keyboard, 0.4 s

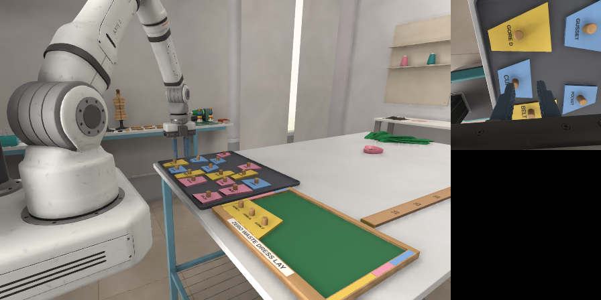R -170 252 901, 0 100 0, 88 0 48, 30. Base. Camera 318, 0 25 97, 100 0 0

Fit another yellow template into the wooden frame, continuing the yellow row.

> a32 f13 w51
